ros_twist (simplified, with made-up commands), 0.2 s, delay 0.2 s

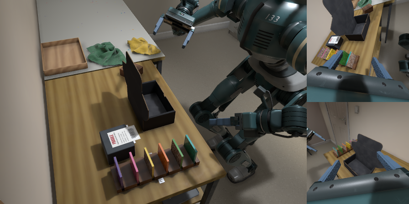R 438 -88 278, 70 63 -35, 71 -65 27, 110. L 416 267 161, 45 -67 -59, -85 -12 -52, 87. Base. Camera 819 634 725, -29 -66 -70, -92 38 3

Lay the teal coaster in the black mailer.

right_twist: {linear: {x: 0.000, y: 0.000, z: 0.000}, angular: {x: 0.00, y: 0.00, z: 0.00}}
right_gripper: {position: 0.110}
left_twist: {linear: {x: 0.025, y: -0.008, z: -0.025}, angular: {x: 0.51, y: -0.23, z: -0.43}}
left_gripper: {position: 0.087}
cmd_vel: {linear: {x: 0.000, y: 0.000}, angular: {z: 0.00}}
